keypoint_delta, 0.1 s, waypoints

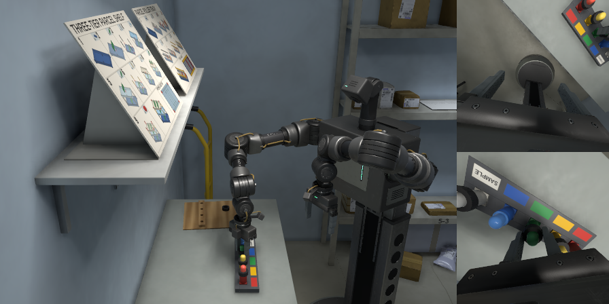R 49 984 1382, 0 100 0, 68 0 -74, 37. L 316 774 1249, 0 100 0, -50 0 87, 110. Base. Camera 1060, 0 37 93, 100 1 0

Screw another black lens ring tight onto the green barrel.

R500501501493500505507499491 L499500501 B500500499
